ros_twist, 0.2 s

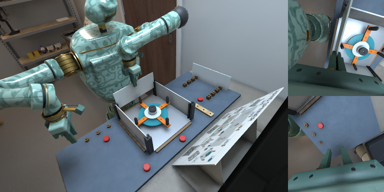R 422 -373 999, 0 1 -100, 94 -35 0, 30. L 317 -3 994, 0 0 -100, 100 -1 0, 3. Base. Camera 893 -313 1452, -65 40 -65, 62 78 -13

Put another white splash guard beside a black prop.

right_twist: {linear: {x: 0.000, y: 0.000, z: 0.000}, angular: {x: 0.00, y: 0.00, z: 0.00}}
right_gripper: {position: 0.030}
left_twist: {linear: {x: 0.003, y: -0.002, z: -0.151}, angular: {x: 0.00, y: 0.00, z: 0.00}}
left_gripper: {position: 0.000}
cmd_vel: {linear: {x: 0.000, y: 0.000}, angular: {z: 0.00}}
